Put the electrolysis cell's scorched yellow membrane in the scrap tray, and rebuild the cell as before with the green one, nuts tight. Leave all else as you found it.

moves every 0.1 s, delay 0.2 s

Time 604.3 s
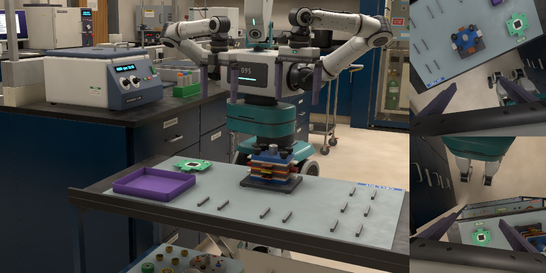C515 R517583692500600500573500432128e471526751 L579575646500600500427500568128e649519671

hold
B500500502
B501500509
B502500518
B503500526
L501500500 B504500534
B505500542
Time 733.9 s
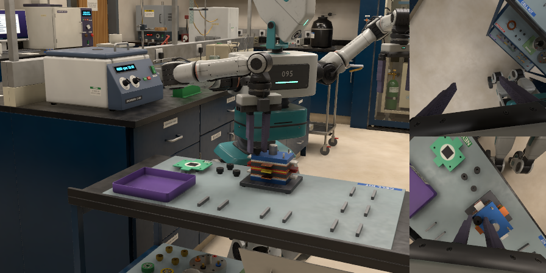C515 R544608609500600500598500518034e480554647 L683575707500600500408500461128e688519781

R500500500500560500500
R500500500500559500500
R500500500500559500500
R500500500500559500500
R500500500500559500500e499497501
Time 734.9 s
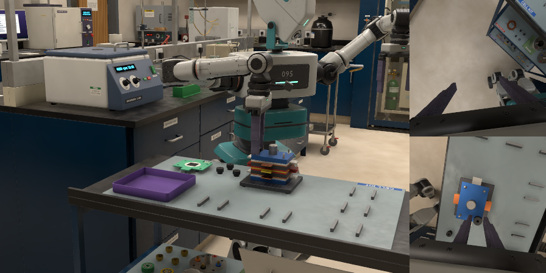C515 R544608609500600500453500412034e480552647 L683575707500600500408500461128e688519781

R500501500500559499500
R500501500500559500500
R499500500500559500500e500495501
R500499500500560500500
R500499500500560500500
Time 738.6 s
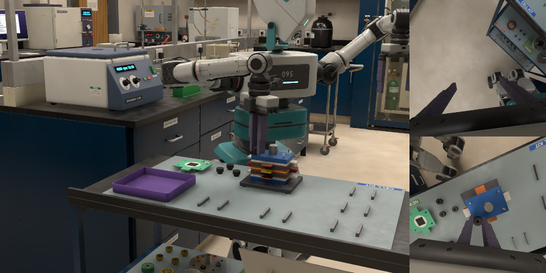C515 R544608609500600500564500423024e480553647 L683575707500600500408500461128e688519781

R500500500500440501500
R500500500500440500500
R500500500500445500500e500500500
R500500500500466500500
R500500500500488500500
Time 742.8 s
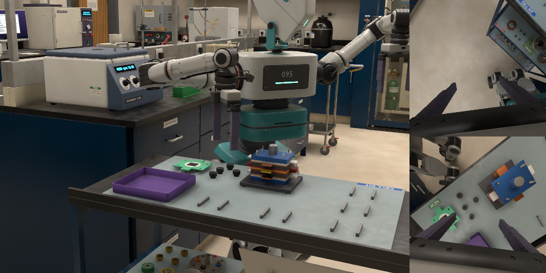C515 R522603621500600500529500404128e460557663 L683575707500600500408500461128e688519781

R550489485500530500500
R550494486500530500500
R545501487499527499500
R537506489499522499500
R521509493499514499500
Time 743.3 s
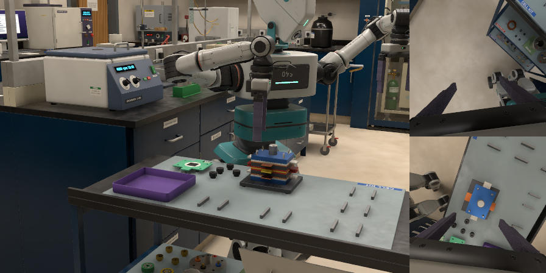C515 R548596613499600501474501404128e482548647 L683575707500600500408500461128e688519781

R508508497499507499500
R501505499
R500502500500500500500
hold
hold
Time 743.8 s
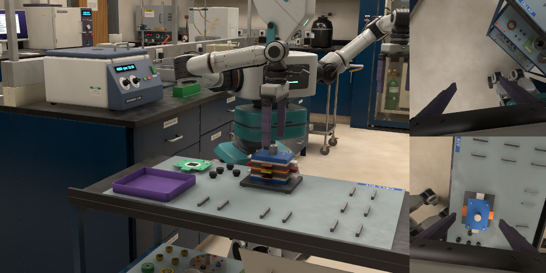C515 R556599611500600500456500410128e490548643 L683575707500600500408500461128e688519781

hold
R499507500
R500515500e496503501
R500521500
R500523500
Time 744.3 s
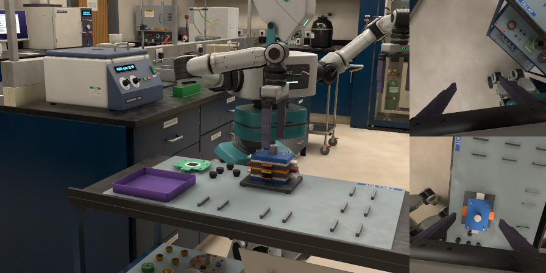C515 R556602611500600500456500410128e490549643 L683575707500600500408500461128e688519781

R500523500
R500522500
R500516500
R500511500
hold
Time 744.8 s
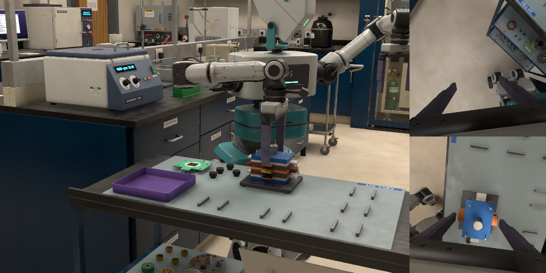C515 R556614611500600500456500410128e489553643 L683575707500600500408500461128e688519781

R500502500
hold
R500500500500500500482
hold
hold
hold
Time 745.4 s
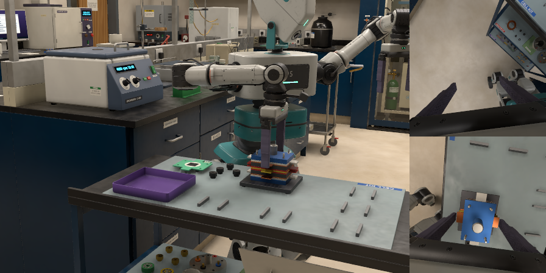C515 R556616611500600500456500410128e489554643 L683575707500600500408500461128e688519781

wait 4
R500492500
R500484500
R501477500
R500472500
R498471499
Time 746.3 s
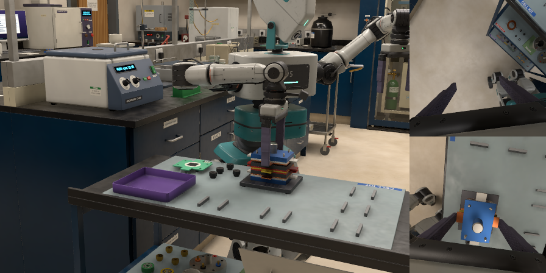C515 R556613611500600500456500410124e489553643 L683575707500600500408500461128e688519781

R494473498
R480478492
R466484486
R456493483
R452501482e474503513
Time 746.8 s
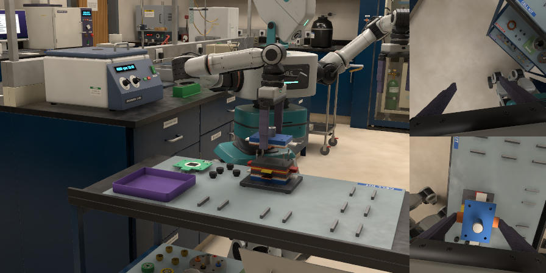C515 R552600609500600500457500410124e488549644 L683575707500600500408500461128e688519781

R453509482e475507513
R456516482e479510511
R463527485e482512510
R471536489e485512509
R483543493
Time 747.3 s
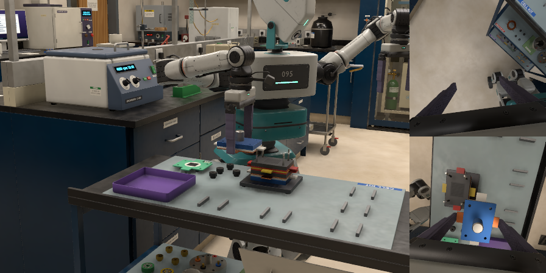C515 R528604599500600500457500410124e475553650 L683575707500600500408500461128e688519781

R493543497
R499534500
R500521501
R500508501
R500501500
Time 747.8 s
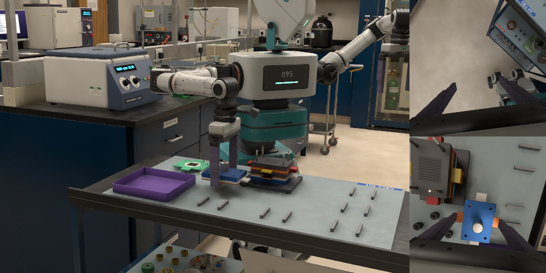C515 R519625596500600500456500410124e470560653 L683575707500600500408500461128e688519781

R501497500
hold
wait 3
R501496501
hold
hold
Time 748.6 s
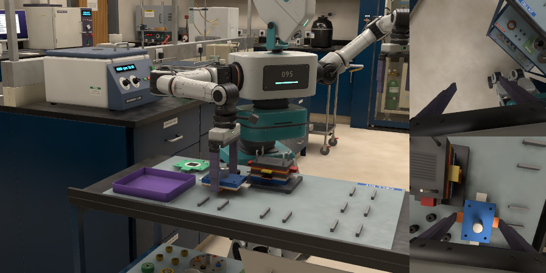C515 R519629596500600500456500410124e470561653 L683575707500600500408500461128e688519781

R500497500
hold
R500500500
R500507500500501500500
R500510500
R500508501
R500503501
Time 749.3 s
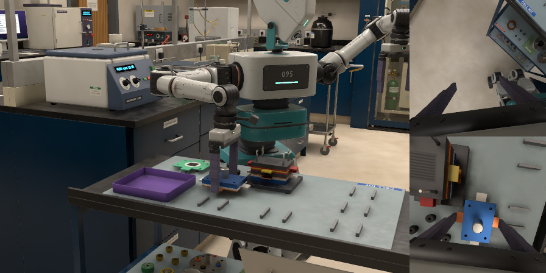C515 R519631596500600500456500410124e470561653 L683575707500600500408500461128e688519781

R500500500
hold
hold
R500501501500500500510
hold
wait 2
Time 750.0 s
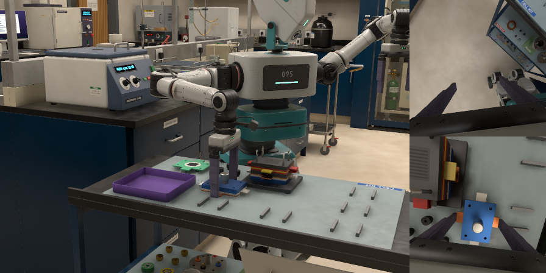C515 R519634596500600500456500410124e470562653 L683575707500600500408500461128e688519781

R500501500
hold
R500496500
R500488500
R500478500500500500466
R500471501
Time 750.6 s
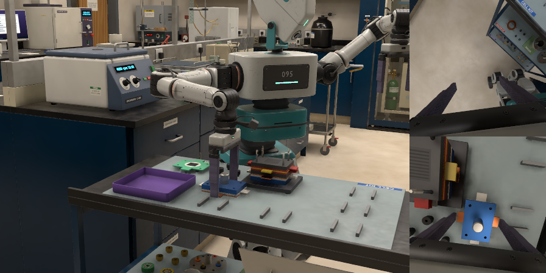C515 R519632596500600500456500410128e470562653 L683575707500600500408500461128e688519781

R504464502
R510457503
R518456507500499500500e510482495
R526460511
R534468514
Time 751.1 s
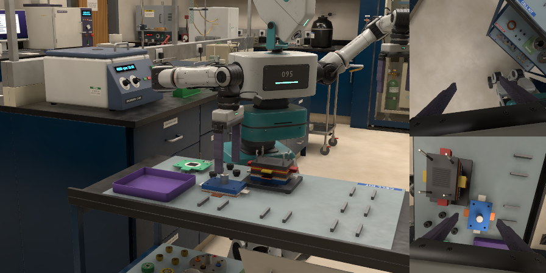C515 R522613597500600500456500410102e471557652 L683575707500600500408500461128e688519781

R541477516
R544485518
R546490519
R543497517
R536504514
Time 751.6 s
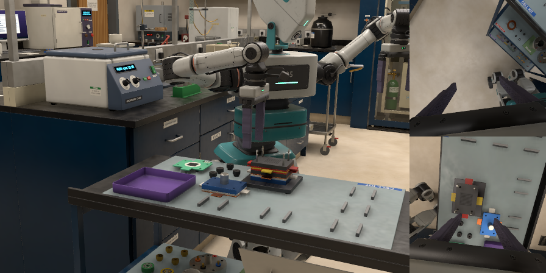C515 R543600606500600500456500410094e481550647 L683575707500600500408500461128e688519781

R524508510
R511509504
R503507501
hold
hold
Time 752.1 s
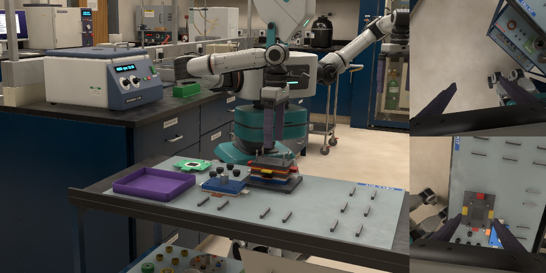C515 R557602611500600500456500410094e490549643 L683575707500600500408500461128e688519781

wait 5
R499501499
hold
hold
hold
R500508500
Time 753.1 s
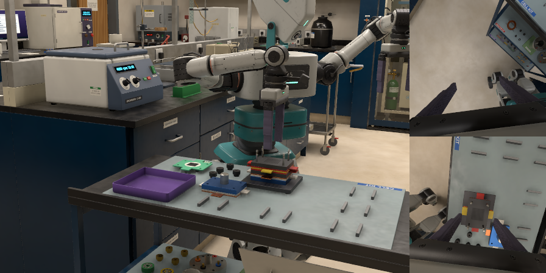C515 R556603611500600500456500410094e490550643 L683575707500600500408500461128e688519781

R500515500
R500521500
R500524500e497505500
R500524500e499506499
R500522500e499508499
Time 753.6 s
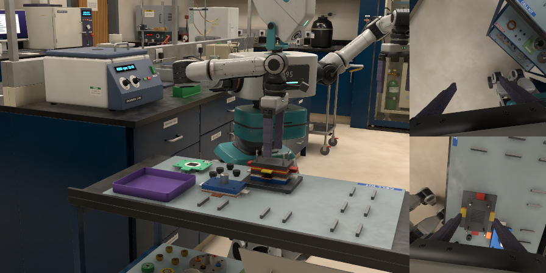C515 R556610611500600500456500410094e489552643 L683575707500600500408500461128e688519781

R500517500
R500511500
R500505500
R500502500
hold
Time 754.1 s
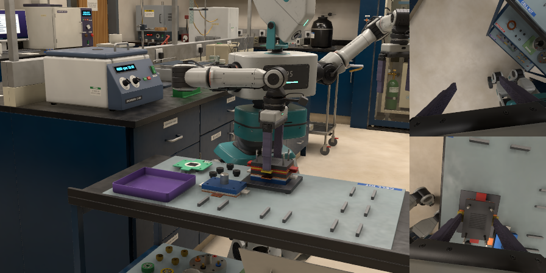C515 R556619611500600500456500410094e488555643 L683575707500600500408500461128e688519781

R500500500500500500476
hold
hold
hold
hold
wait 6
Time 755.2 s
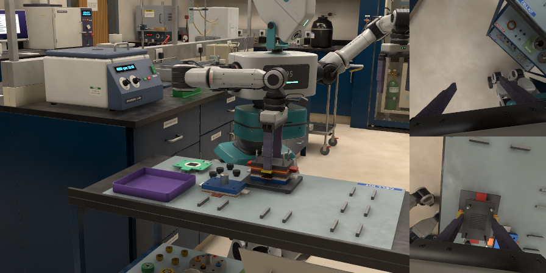C515 R556619611500600500456500410080e488555643 L683575707500600500408500461128e688519781

hold
R500493500
R500486500
R501480500
R500478500
R500477500
R500477499
R500478498
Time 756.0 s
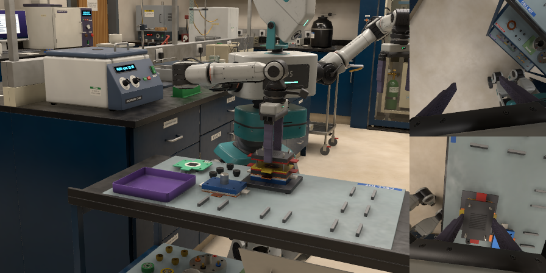C515 R556612611500600500456500410080e489553643 L683575707500600500408500461128e688519781

R500477494
R500480481
R500486468
R500495457
R500504452
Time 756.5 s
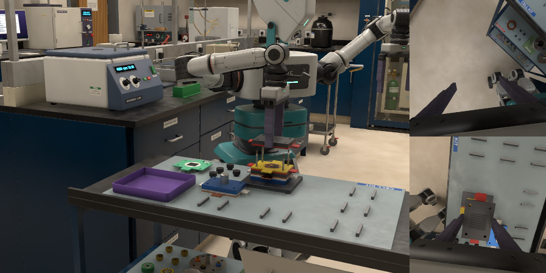C515 R556600607500600500457500410080e492548642 L683575707500600500408500461128e688519781

R500514453
R500522456
R500532463
R500540470
R500544480
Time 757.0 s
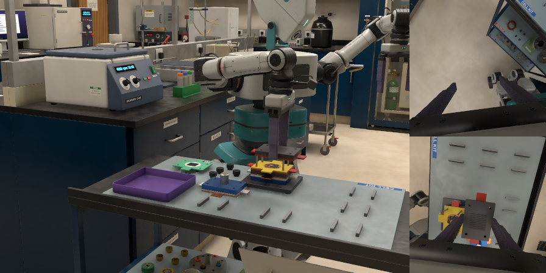C515 R556604583500600501456501410080e508550638 L683575707500600500408500461128e688519781

R499544488499501500500
R499535494
R500523498
R500510500
R500502500
